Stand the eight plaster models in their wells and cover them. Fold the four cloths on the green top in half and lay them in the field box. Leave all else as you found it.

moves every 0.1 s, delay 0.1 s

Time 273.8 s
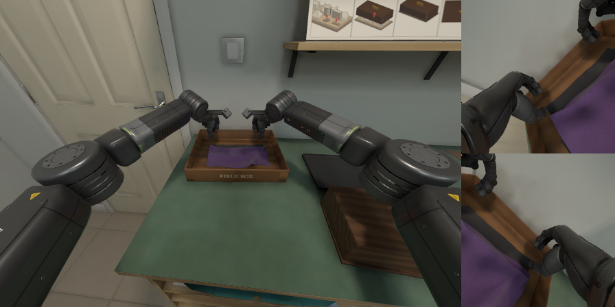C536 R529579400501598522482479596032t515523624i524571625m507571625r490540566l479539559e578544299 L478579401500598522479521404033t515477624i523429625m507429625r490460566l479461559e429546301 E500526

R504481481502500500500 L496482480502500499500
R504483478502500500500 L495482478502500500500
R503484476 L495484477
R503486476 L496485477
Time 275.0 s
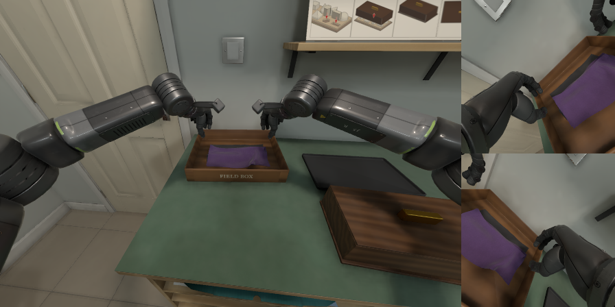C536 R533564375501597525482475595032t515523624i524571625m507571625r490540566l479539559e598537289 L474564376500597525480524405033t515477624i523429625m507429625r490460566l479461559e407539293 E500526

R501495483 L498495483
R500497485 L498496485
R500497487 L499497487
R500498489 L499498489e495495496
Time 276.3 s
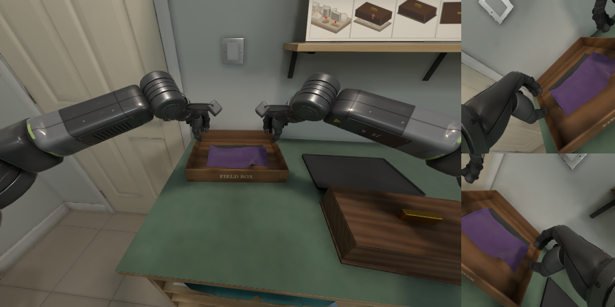C536 R533562366501597525482476595032t515523624i524571625m507571625r490540566l479539559e602536286 L473562367500597524479524405033t515477624i523429625m507429625r490460566l479461559e403538291 E500526

hold
hold
B500496500
B500491499
B500486499
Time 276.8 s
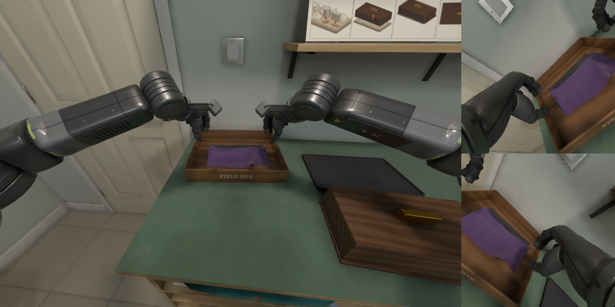C536 R534562366501597525482476595032t515523624i524571625m507571625r490540566l479539559e603536286 L474562367500597524480524405033t515477624i523429625m507429625r490460566l479461559e404538291 E500526

R503499499 B499481498
B499475498
B499471498
B499467498
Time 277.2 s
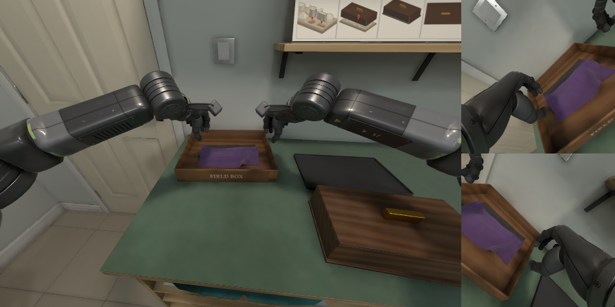C536 R534562366501597525482476595032t515523624i524571625m507571625r490540566l479539559e603536286 L474562367500597524479524405033t515477624i523429625m507429625r490460566l479461559e403538291 E500526

B499463497
B499459497
B499455496
B499452496
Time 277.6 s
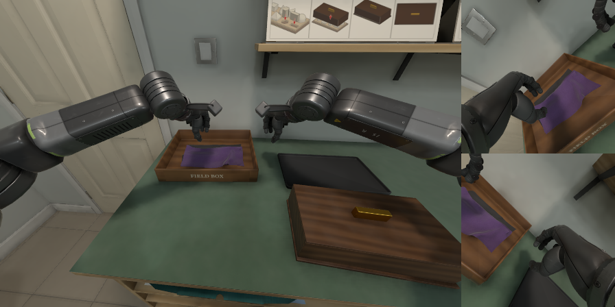C536 R534562366501597525482476595032t515523624i524571625m507571625r490540566l479539559e602536286 L473562367500597524479524405033t515477624i523429625m507429625r490460566l479461559e403538291 E500526

B498448496
B498444496
B498441495
B498438495
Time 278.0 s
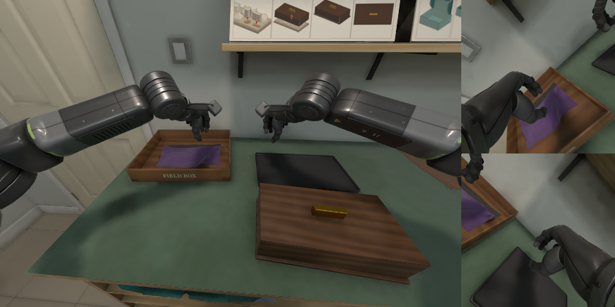C536 R533562366501597525482476595032t515523624i524571625m507571625r490540566l479539559e602536286 L473562367500597524479524405033t515477624i523429625m507429625r490460566l479461559e403538291 E500526

B498436495
R501499499 B498434495
B498431495
B498430495
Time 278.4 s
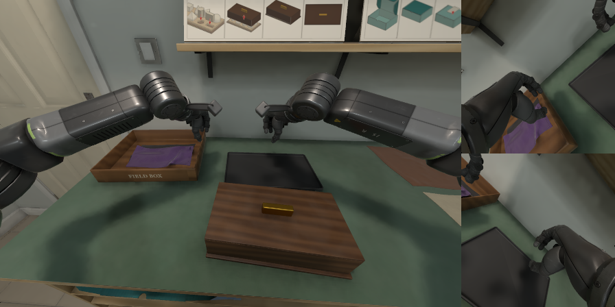C536 R533562366501597525482476595032t515523624i524571625m507571625r490540566l479539559e602536286 L473562367500597524479524405033t515477624i523429625m507429625r490460566l479461559e403538291 E500526

B498430494
B498429494
B498427494
B498428495
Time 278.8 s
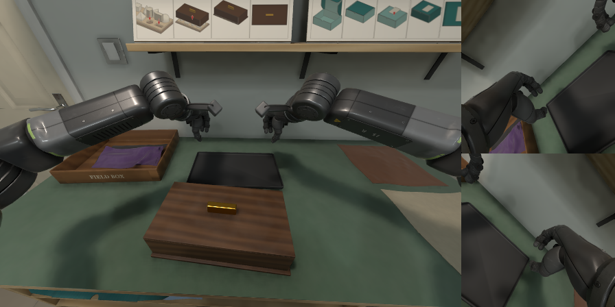C536 R533562366501597525482476595032t515523624i524571625m507571625r490540566l479539559e602536286 L473562367500597524479524405033t515477624i523429625m507429625r490460566l479461559e403538291 E500526

B497428494
B497428494
B498429494
B498429495
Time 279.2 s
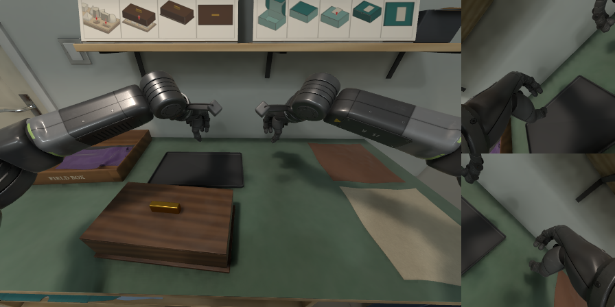C536 R533562366501597525482475595032t515523624i524571625m507571625r490540566l479539559e602536286 L473562367500597524479524405033t515477624i523429625m507429625r490460566l479461559e403538291 E500526

B498432495
B498433495
B498435495
B498438495
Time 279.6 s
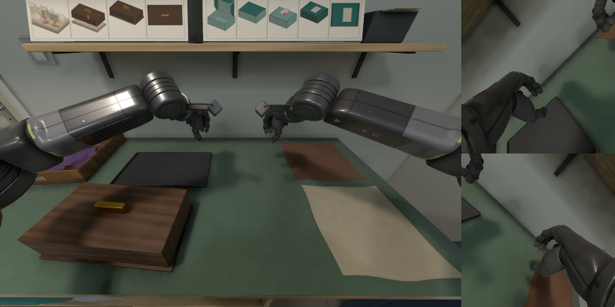C536 R533562366501597525482476595032t515523624i524571625m507571625r490540566l479539559e602536286 L473562367500597524479524405033t515477624i523429625m507429625r490460566l479461559e403538291 E500526

B498441495
B498443495
B499446496
B499450496
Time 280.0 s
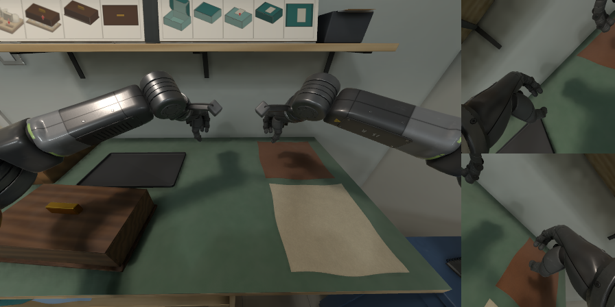C536 R533562367501597525482475595032t515523624i524571625m507571625r490540566l479539559e602536286 L473562367500597524479524405033t515477624i523429625m507429625r490460566l479461559e403538291 E500526

B499454496
B499457497
B499461497
B499466497
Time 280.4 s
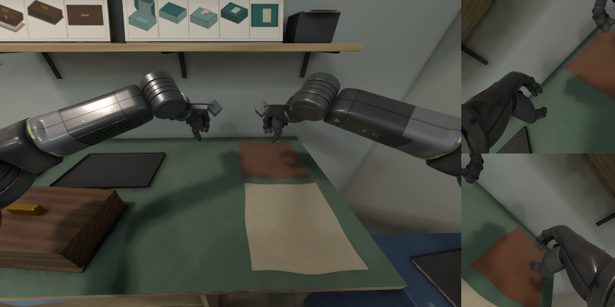C536 R533562366500597525482476595032t515523624i524571625m507571625r490540566l479539559e601536286 L473562367500597524479524405033t515477624i523429625m507429625r490460566l479461559e402538291 E500526

B499470498
B499475499
B499479498
B499484498
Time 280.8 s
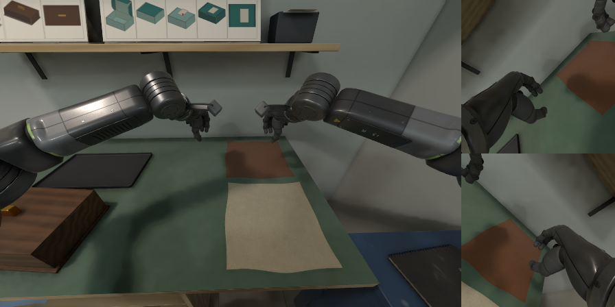C536 R533562367500597525482476595032t515523624i524571625m507571625r490540566l479539559e601536286 L473562367500597524479524405033t515477624i523429625m507429625r490460566l479461559e402538291 E500526

B500489499
B500494500
hold
hold
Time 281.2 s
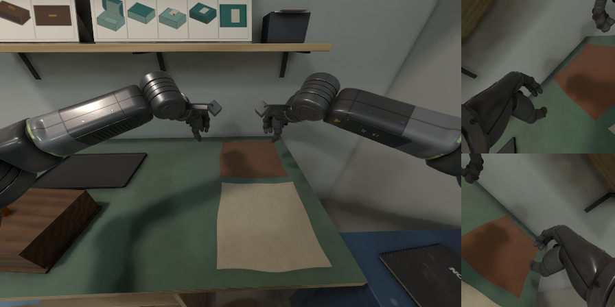C536 R533562367501597525482476595032t515523624i524571625m507571625r490540566l479539559e601536286 L473562367500597524479524405033t515477624i523429625m507429625r490460566l479461559e402538291 E500526

hold
hold
hold
R504502503499500500500t500495500i500504500m499505500 L506502503499500500500t500505500i500495500m500495500
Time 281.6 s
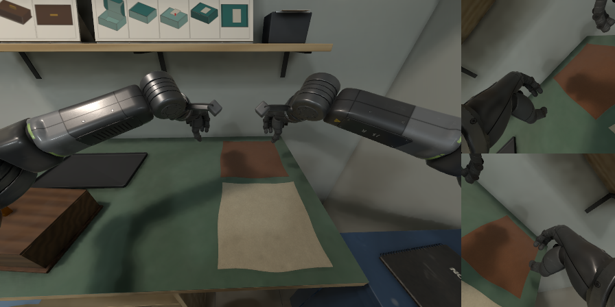C536 R533562367501597525482476595032t515523624i524571625m507571625r490540566l479539559e602536286 L473562367500597524479524405033t515477624i523429625m507429625r490460566l479461559e403538291 E500526

R507506508497499500500 L512505506497499500500
R509509512496499501500 L517508509496499500500
R510511513495499501500m500501500 L519509511496499499500
R511513513495498500500 L520512512496499499500
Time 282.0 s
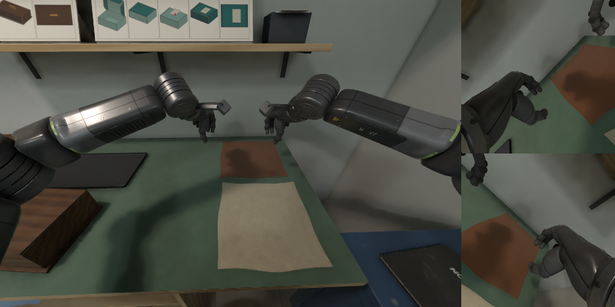C536 R537566371500598519481481596041t515519624i524575625m506576625r490540566l479539559e601538287 L480566371500598519481519404042t515481624i523425625m507424625r490460566l479461559e410539295 E500526

R511514514495498500500 L521514512496499500500
R510516515495499500500 L520516513496499500500
R509518515495499500500 L519518513495499500500
R508520514495499500500 L517520513495499499500
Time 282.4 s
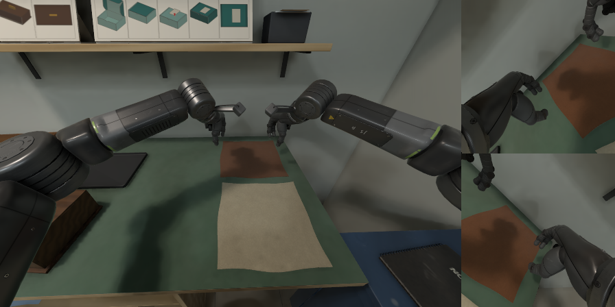C536 R541574378499599511479489597041t515519624i524575625m506575625r490540566l479539559e599541289 L489573377500599512482512402042t515482624i523424625m507424625r490460566l479461559e422542300 E500526

R506521513496499500500 L515521512496500499500
R504521512496499500500 L511522511496500500500
R502521511496499500500 L508522510497499500500e519508504
R500520509497500500500 L505521509497499500500
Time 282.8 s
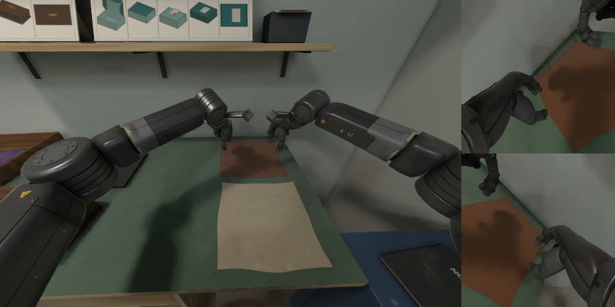C536 R544584383499600504477496597041t515519624i524575625m506575625r490540566l479539559e595546293 L494583382501600505483505402042t515482624i523424625m507424625r490460566l479461559e431546302 E500526

R499520507 L502521508497500500500
R498518505499500499500 L501520507498500500500
R498517504499500499500 L500519505499500500500
R498514503499500500500 L500517503499500500500
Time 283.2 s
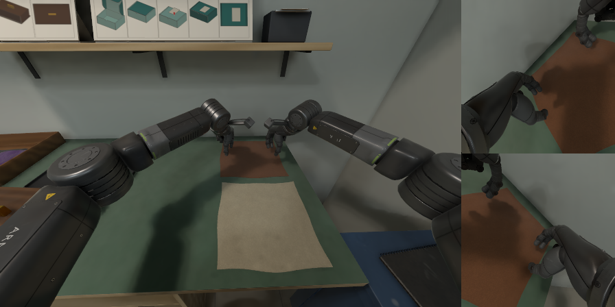C536 R543592386499600502477498597041t515519624i524575625m506575625r490540566l479539559e591549294 L495592385500600501483501401042t515482624i523424625m507424625r490460566l479461559e436550303 E500526

R498512502499500500500 L499513503499500500500
R499505500 L499507501
R499501499
hold
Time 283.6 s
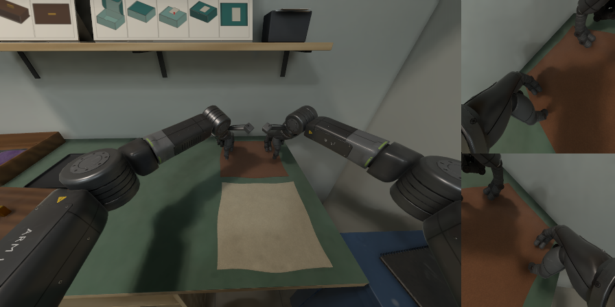C536 R543596387499600501477499597041t515519624i524575625m506575625r490540566l479539559e590551295 L495596386500600500483500401042t515482624i523424625m507424625r490460566l479461559e438552303 E500526

hold
R499499499 L499499499
R499502499 L499502499
R499504499 L500505499
R499505499 L500506499
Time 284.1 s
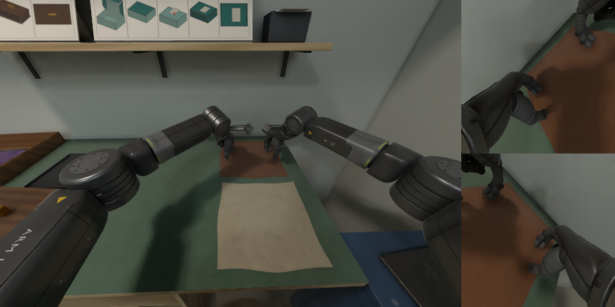C536 R543597387499600501477499597041t515519624i524575625m506575625r490540566l479539559e590552295 L495597386500600500483501401042t515482624i523424625m507424625r490460566l479461559e438553303 E500526

R500504499 L499505498
R500505498 L499506498
R500506499 L499506499
R500505500 Lt500501501
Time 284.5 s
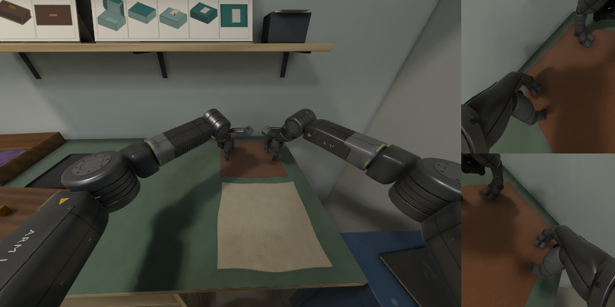C536 R543598387499600501477499597040t515520624i524575625m506575625r490540566l479539559e590552296 L495598387500600501483501401041t515481624i523424625m507424625r490460566l479461559e438554304 E500526

L499505500
Rt500498500 Lt500502501i500501500
R500504499t501498501
Rm500500501
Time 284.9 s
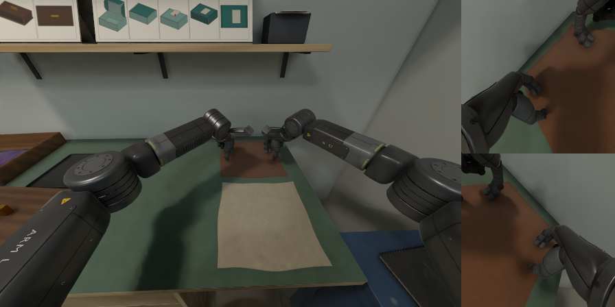C536 R543598388499600501477499597041t515519624i524575625m506575625r490540566l479539559e590552296 L495598387501600500483500401041t515481624i523425625m507424625r490460566l479461559e439554304 E500526

R500503499i500501501 L499504499
hold
Rm500501500 Lt501503501
hold
Ri500500499
Rt500502500i500496499m500497500 Lt501499500i500502500m500502500
Rt500505500i500494500m500495500 L498504499500500501500t500496500i500505500m500505500
Ri500496500 L498503499t500495500
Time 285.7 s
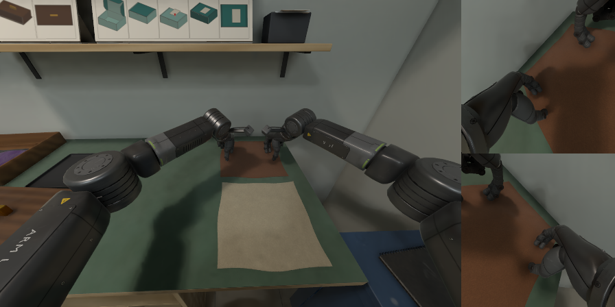C536 R543598388499600501477499597040t515519625i524573625m506574625r490540566l479539559e590552296 L495598387500600500483500401040t515480624i523426625m507425625r490460566l479461559e439554304 E500526

R500503499t500505500i500496500m500495500 L499503500500500500500i500505500m500505500
Rt500506500i500495500m500495500 Lt500495500i500505500m500505500
Rt500506500m500495500 Lt500494500i500505500
Rt500502499i500496500m500495500 Li500505500m500505500
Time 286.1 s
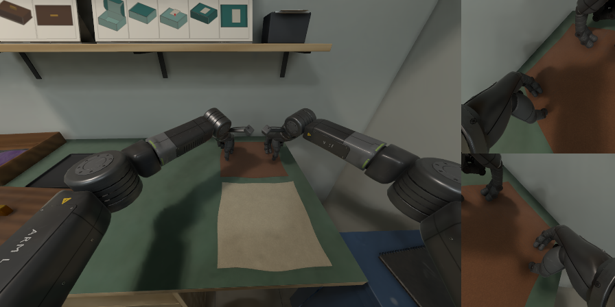C536 R543598387499600500477499597032t515520625i524567625m506568626r490540566l479539559e590552296 L495598387500600500483500401034t514480625i524430626m506432625r490460566l479461559e439554304 E500526

R500503500i500495500m500495500 Lt501498499i500506500m500505500
Ri500495500m500495500 Li500506500
Ri500495500m500494500 Li500506500m500505500
Rt500501500i500494500m500494500 Li500506500m500505500
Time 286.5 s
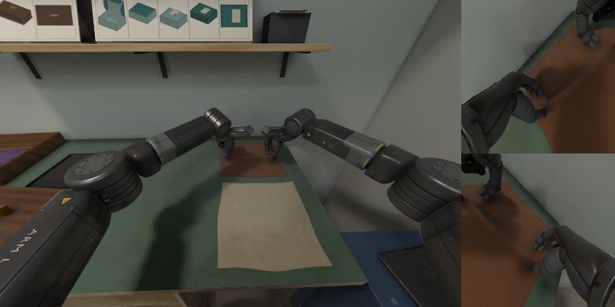C536 R543598388499600501477499597028t515520624i524562626m506563626r490540566l479539559e590552296 L496598387500600500483500401026t515478624i524436626m506437625r490460566l479461559e439554304 E500526

Rt500501500i500494500m500494500 Li500507499m500505500
Ri500494500m500494500 Li500502499m500505500
Ri500494499m500494499 Lm500505500
Ri500494499m500494499 Lm500505500
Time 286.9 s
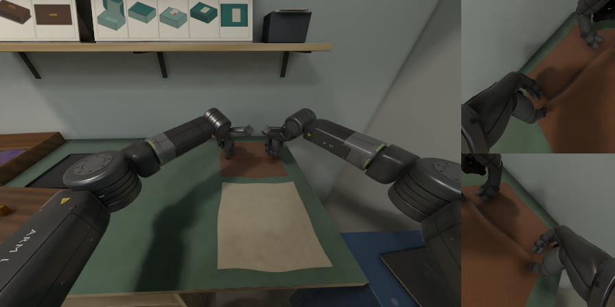C536 R543598387499600501477498597021t515520624i524556626m507557626r490540566l479539559e590552296 L495598387500600501483501401022t515477624i525438626m506443625r490460566l479461559e438554303 E500526

Ri500494499m500494499 Lm500505500
R500503498m500495500 Lm500505500
Ri499496499m500495500 Li499501500m500505500
Ri499497499m500495500 Lt500499501m500501500
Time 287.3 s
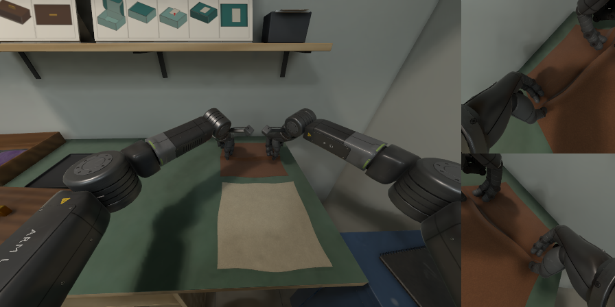C536 R543598387499600501477499597014t515521624i524549625m507551625r490540566l479539559e590552296 L495598387500600500483500402019t515477624i524439625m507448626r490460566l479461559e438554303 E500526

Rt501506500i499500500m499499499 Lt500494500i499502500m499502499r500500499
Rt501511499i499499500m499497498r500501498l500500499 Lt500489499i499505499m499504498r500500497l500500497
Rt501514498i499497500m499496498r500500497l501500497 Lt501488497i499507498m499506497l501500497
Rt502516497i499495499m500494498 Lt501487497i499508498m500506498r500500497
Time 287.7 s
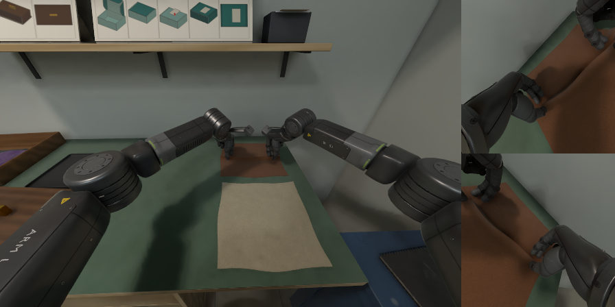C536 R543598387499600501477499597008t515525624i523548625m506549624r490540565l479539559e590552296 L495598387500600500483500402011t515472624i523441625m506451624r490460564l478461558e439554304 E500526

Rt502522494i497490496m499490496r500500497 Lt502480494i499510497m499509496r500500497l501499498
R500502500t503529489i496487493m498487493r500500497l500500498 Lt503475490i498512495m499512493l500500498
R500501500t503528489i496488494m498488493l500500498 Lt503475490i498511496m499512493r500500497l500500498
Rt503529488r500500497l500500498 Li498510496m500512493r500500497l500500498
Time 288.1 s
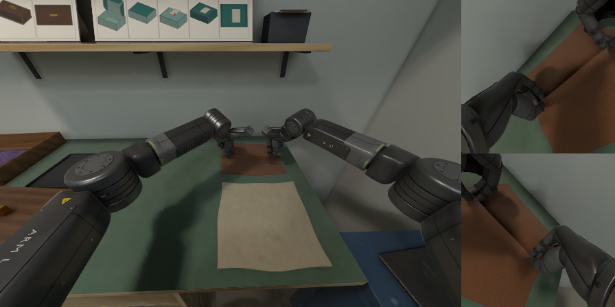C536 R543598387499600501477499597000t515531623i522545624m506544624r490540561l479539556e590552296 L495599387500600500483500401000t517463622i522448623m505455623r490460561l479460555e439554304 E500526

Rl501501498 Lt501477490i498511496m499512493l500499498
R500501499t503530488m498488493r500501497l501501498 Lt501476490i498512495r500499498l500499498
Rl500501498 Lr500499498l500499498
Lt501475489i498512495
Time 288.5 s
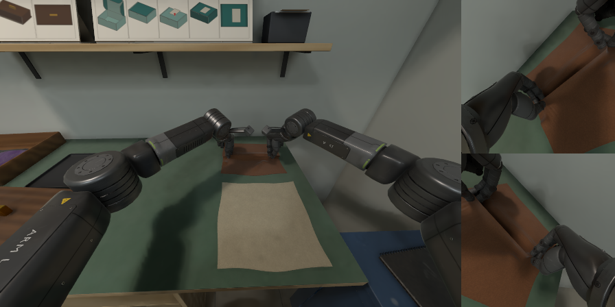C536 R543598387499600501477499597000t515532623i523545624m506544624r490540558l479540553e590552296 L495599387500600500483500402000t518463622i523449624m506456624r490460558l478459553e438554304 E500526

Rr500501498l500501499 Li497513495r500499499l500499499
Rl500501499 Lt501475489l500499499
R500501499r499501499 Lt501474489r499499499
Rr499502499l500501499 Li498513494r499499499
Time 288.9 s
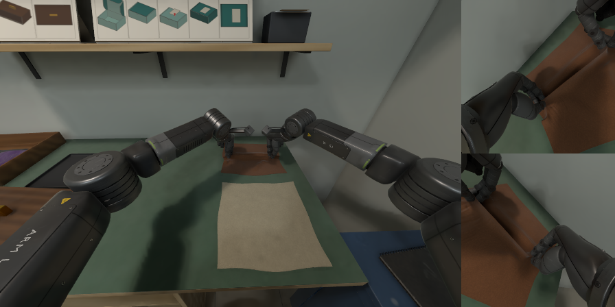C536 R543598387499600501477499597000t515532624i523545624m506544624r490541556l478541551e590552296 L496598387500600500483500402000t518463623i522449625m506456624r490459557l478458551e438554304 E500526

Rt504530488 Lr499499499
R500497499 L498498499r500498499
R500493499 L499494498t500473488
R500489498 L499490498m499507495r500499500
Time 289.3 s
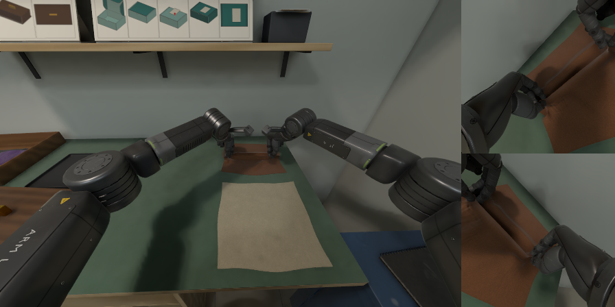C536 R543597387499600501477499597000t515533624i523545624m506544624r490543556l478542551e590551295 L495598386500600500483500401000t520462623i526449625m505462620r490457556l478458551e438553303 E500526

R499486497t504530487 L499486497m499505497
R499485497501500499500 L499484496501500500500
R499484497 L498484496
R499484496 L498484496501500500500
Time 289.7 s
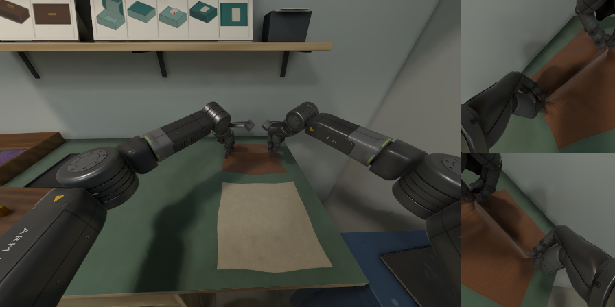C536 R543591386500600501477499597000t515534624i523545624m506543624r490543556l478542551e591549295 L495592386500600501483501402000t520462623i526449625m505463620r490457556l478458551e437550303 E500526

R499483496501500500500 L498483496501500500500
R499481496 L498482495502500500500
R499480495501500500500 L498481494502500500500
R497480493502500500500 L497480493502500500500
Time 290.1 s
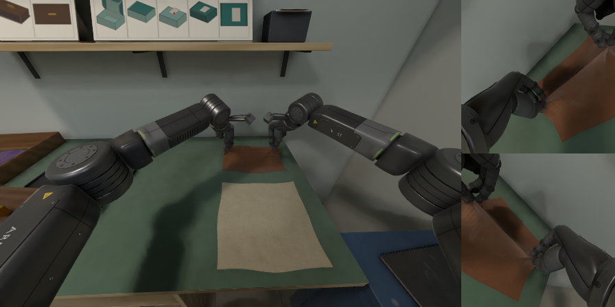C536 R543584385500600503477497597000t515534624i523545624m506543624r490543556l478542551e592545294 L495584384500600503483503402000t520462623i526449625m505463620r490457556l478458551e435547302 E500526

R496480492504500500500 L496480492503500500500
R495480491505500499500 L495480490504500500500e488489497
R494479490505500500500 L493479489505500500500
R493478489505500500500 L492479489505500500500
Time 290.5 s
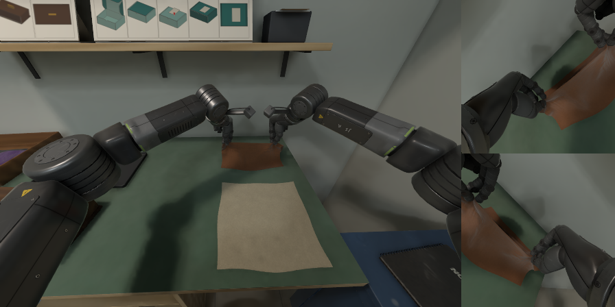C536 R541575382500600509477491597000t515534624i523545624m506543624r490543556l478542551e595542292 L493576381500600509483509402000t520462623i526449625m505463620r490457556l478458551e429543301 E500526

R492480488505500500500 L492480488505500500500
R491481488505500500500 L492481488505500500500i493514494
R491482488505500500500 L491481488505500500500
R491482488504500500500 L491482488504500500500
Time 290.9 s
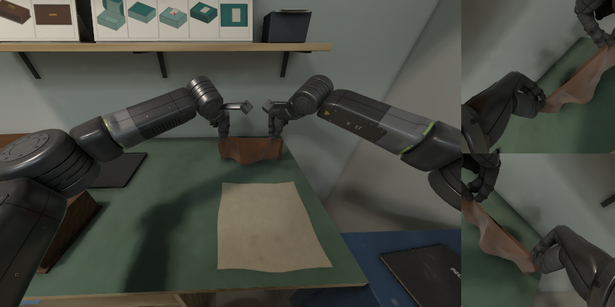C536 R538567377500599517477483596000t515534624i523545624m506543624r490543556l478542551e597539290 L490568376499599517483516403000t519461623i521447626m505463620r490457556l478458551e422540299 E500526

R492483488504500500500 L491483488504500500500i499517493
R491484488503500500500 L490483488504500500500
R490485487503500500500 L490484487503500500500e486491493
R490485487503500500500 L489485487503500500500
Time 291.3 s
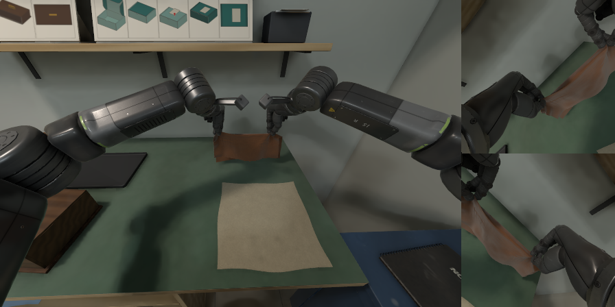C536 R534560373500597522477478595000t515534624i523545624m506543624r490543556l478542551e598536288 L486561372500597522483522404000t520461623i520447626m505464619r490457556l478458551e416537297 E500526

R490487487503500500500 L489486488503500500500
R490488487503500500500 L490488489503500500500
R490489487503500500500 L490488489503500500500
R491489488503500500500 L490489489502500501500
